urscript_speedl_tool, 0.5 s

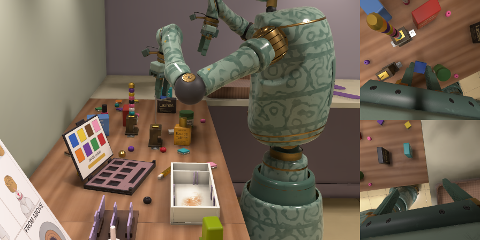R 106 261 1987, -26 96 -2, -10 0 100, 110. L -59 357 1526, -13 98 12, 64 -1 77, 28. Base. Camera 499, 1 28 96, 100 -2 0

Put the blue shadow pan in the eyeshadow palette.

speedl(in_tool([0.000, 0.000, 0.000, 0.00, 0.00, 0.00]), a=5) # right
rq_move(0) # right
speedl(in_tool([-0.067, -0.228, -0.012, 0.03, 0.00, -0.21]), a=5) # left
rq_move(201) # left
set_base([0.000, 0.000, 0.000])
